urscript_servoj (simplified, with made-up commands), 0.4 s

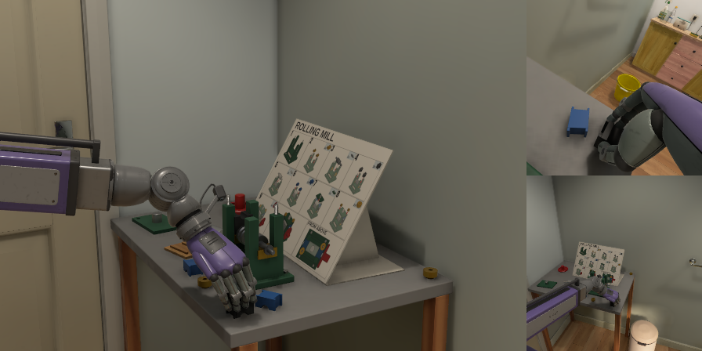R joints 7 81 36 -34 -54 88, 664 -152 36, 33 9 -94, 25 -97 0, 27, tips 15 24 122, 21 67 123, 4 66 123, -13 65 120, -28 66 108. Torso joints 618. Base. Camera 265 -1266 555, 36 90 -25, 93 -37 -1
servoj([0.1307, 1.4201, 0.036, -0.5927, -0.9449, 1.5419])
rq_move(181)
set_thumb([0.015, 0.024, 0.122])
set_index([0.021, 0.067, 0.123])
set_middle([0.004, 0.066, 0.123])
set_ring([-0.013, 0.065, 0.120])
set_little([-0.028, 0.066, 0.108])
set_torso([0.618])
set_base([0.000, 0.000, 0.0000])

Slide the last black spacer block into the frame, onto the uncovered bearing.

servoj([0.1312, 1.4210, 0.035, -0.5919, -0.9456, 1.5409])
rq_move(225)
set_thumb([0.016, 0.037, 0.119])
set_index([0.021, 0.063, 0.122])
set_middle([0.004, 0.062, 0.122])
set_ring([-0.013, 0.067, 0.119])
set_little([-0.028, 0.063, 0.108])
